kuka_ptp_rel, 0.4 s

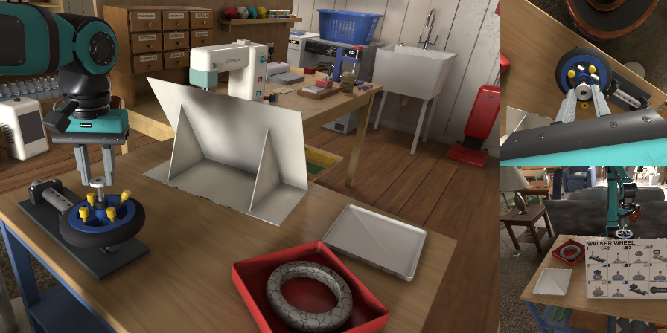R joints -38 -18 118 0 81 -30, 382 248 170, 0 0 -100, -92 38 0, 29. Camera 337 -352 488, 45 77 -45, 88 -47 7

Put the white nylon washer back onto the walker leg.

PTP_REL {A1 -0.02, A2 0.03, A3 0.96, A4 0.00, A5 -1.00, A6 0.02}
GRIP(0.4)
